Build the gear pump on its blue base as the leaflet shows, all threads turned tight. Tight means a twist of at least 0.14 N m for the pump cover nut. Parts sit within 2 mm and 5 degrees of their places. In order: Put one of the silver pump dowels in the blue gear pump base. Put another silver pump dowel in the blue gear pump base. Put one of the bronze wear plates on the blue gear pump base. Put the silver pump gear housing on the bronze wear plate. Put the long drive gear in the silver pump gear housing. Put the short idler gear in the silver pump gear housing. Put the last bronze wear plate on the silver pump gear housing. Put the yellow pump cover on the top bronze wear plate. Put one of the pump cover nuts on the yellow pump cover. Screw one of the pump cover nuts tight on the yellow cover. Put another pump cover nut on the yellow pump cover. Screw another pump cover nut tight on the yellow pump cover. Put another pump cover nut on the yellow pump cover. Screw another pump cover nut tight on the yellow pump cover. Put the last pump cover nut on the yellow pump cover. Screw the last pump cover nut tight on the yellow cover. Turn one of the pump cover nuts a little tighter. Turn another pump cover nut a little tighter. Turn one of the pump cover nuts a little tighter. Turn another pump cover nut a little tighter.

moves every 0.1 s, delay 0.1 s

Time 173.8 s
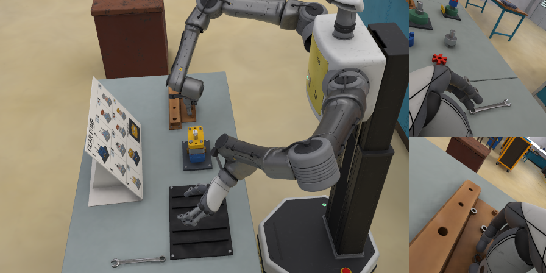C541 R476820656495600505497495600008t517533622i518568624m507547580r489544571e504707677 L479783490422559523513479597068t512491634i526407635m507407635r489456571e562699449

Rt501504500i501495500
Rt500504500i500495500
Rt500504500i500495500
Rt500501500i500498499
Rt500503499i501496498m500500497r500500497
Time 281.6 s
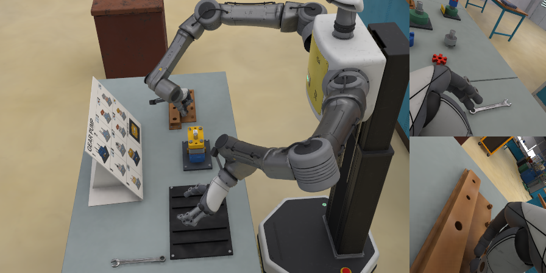C541 R473818650527596503510494599000t518539622i519562624m507547572r489545565e502717670 L479783490422559523513479597068t512491634i526407635m507407635r489456571e562699449

R501501501t499503499i500497499
Rt500501500i500499500m501500500r499500500
Rt500499500i500501500m500500499r500501499
hold
Rt500498500i500502500
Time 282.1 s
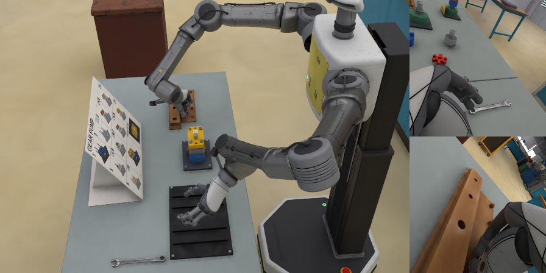C541 R473819650527596503510494599000t518539623i519563624m507547573r489545565e502717670 L479783490422559523513479597068t512491634i526407635m507407635r489456571e562699449

Rt499497500i499503500m500500502r500499502
Rt499494500i499506500m500501504r500499505
Rr500499505
Rm499501503r500499504
Rm499500502
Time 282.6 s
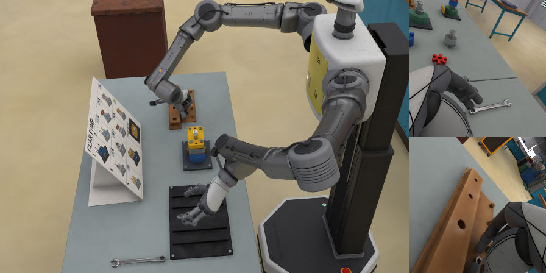C541 R473819650527596503510494599009t517533623i518569624m507548576r489544569e502717670 L479783490422559523513479597068t512491634i526407635m507407635r489456571e562699449

R501498501i500500499m500500502
R502493501m500500502r500500501
R503488501500500501500m500500502
R506486499500500506500
R509487498500499512500m500499501
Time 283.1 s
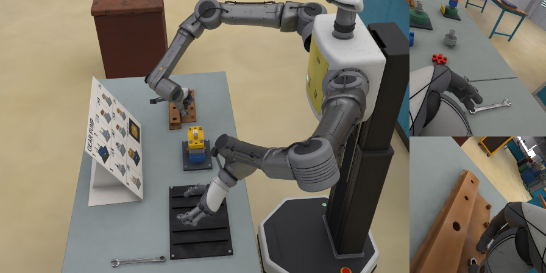C541 R474815649522598503511494599010t517533623i518570624m507548579r489543571e502713672 L479783490422559523513479597068t512491634i526407635m507407635r489456571e562699449

R513488497501499517500m500499501
R515489497501500518500
R513491497500500515500
R509493498500500511500
hold
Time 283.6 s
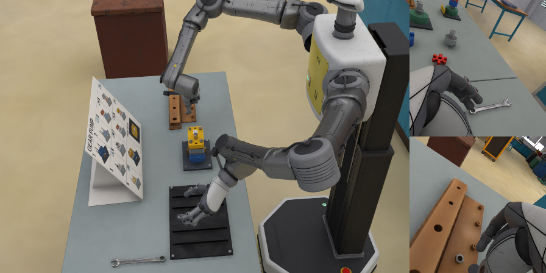C541 R478811647497600505511495599010t517533623i518569623m507547580r489543571e504704674 L479783490422559523513479597068t512491634i526407635m507407635r489456571e562699449

hold
R501500501500500500500
hold
hold
R496505503500504500500
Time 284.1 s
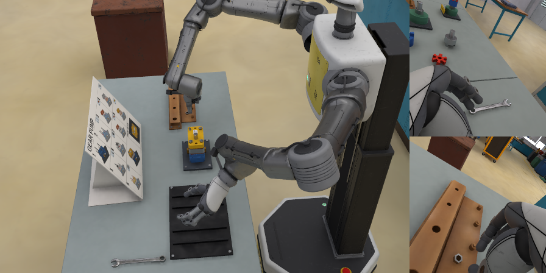C541 R478811647495600505511495599010t517533623i518569623m507547580r489543571e504704674 L479783490422559523513479597068t512491634i526407635m507407635r489456571e562699449

R491512506500509500500
R490516506500510500500
R492515505500508500500
R496513504500505500500
R499512502
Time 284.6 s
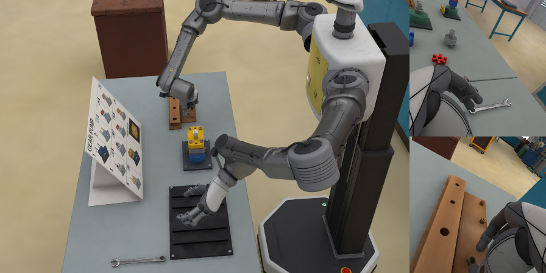C541 R474818650497600506525495597010t517533623i518569623m507547580r489544571e503711673 L479783490422559523513479597068t512491634i526407635m507407635r489456571e562699449

R501507501
hold
hold
Rt500502500i500499500
Rt501505500i501495500
hold
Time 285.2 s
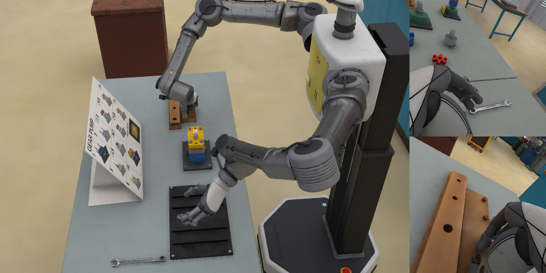C541 R474820649496600506525495597007t517534622i518568624m507547580r489544571e503713672 L479783490422559523513479597068t512491634i526407635m507407635r489456571e562699449

Rt501505500i501495500
Rt501505500i500495500
Rt501505500i500495500
Rt500502499i500498499
Rt500504498i501496497m500500497r500500497
Rt500504498
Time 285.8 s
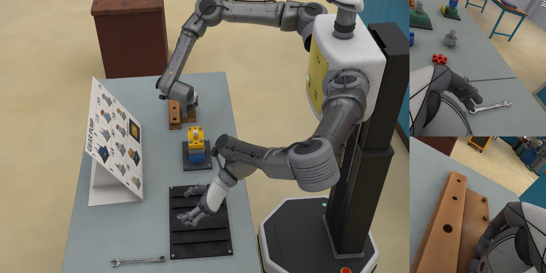C541 R474820649496600506525495597000t518539622i519564624m507547579r489544571e503713672 L479783490422559523513479597068t512491634i526407635m507407635r489456571e562699449

Rt501506498i501495498m500500496r500500497
Rt500505499m500500497r500500497
Rt500505499m500500497r500500497
Rm500500497r500500497
hold
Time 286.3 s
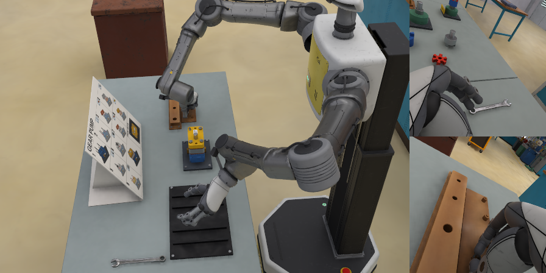C541 R474819649496600506525495597000t518540622i519563623m507547572r489544564e503713672 L479783490422559523513479597068t512491634i526407635m507407635r489456571e562699449

Rt500505498m500501497r500501498
hold
R500499501
R500498501r500501499
hold
R501498501
hold
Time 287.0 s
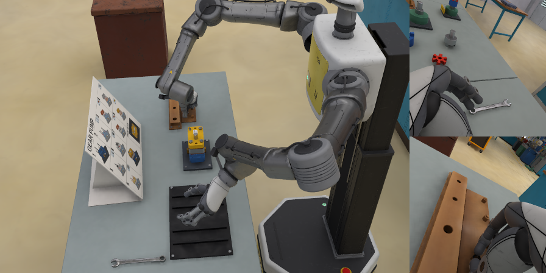C541 R474819649496600506525495597000t518540622i519563623m507548571r489545563e503713673 L479783490422559523513479597068t512491634i526407635m507407635r489456571e562699449

R501498501
R501498501
R501496501
R501495501
R501492501
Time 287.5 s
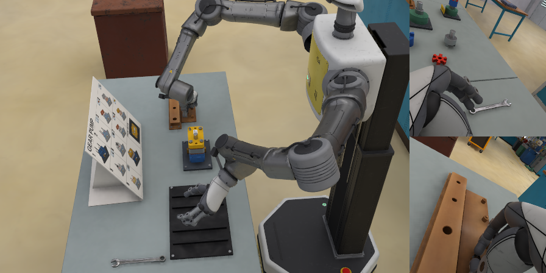C541 R474818649496600506525495597000t518540622i519563623m507548571r489545563e503712673 L479783490422559523513479597068t512491634i526407635m507407635r489456571e562699449

R501490501
R501492501
hold
hold
hold
